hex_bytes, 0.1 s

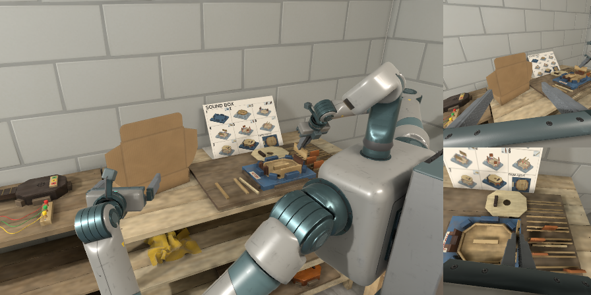R 356 596 1312, -16 83 53, 96 0 29, 7. L -258 449 777, 1 17 98, 100 -3 -1, 128. Base. Camera 737, -1 41 91, 100 2 0

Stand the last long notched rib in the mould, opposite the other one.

8197BB8117807EB8C9FFF7FE7FC7FD800800800000800800800
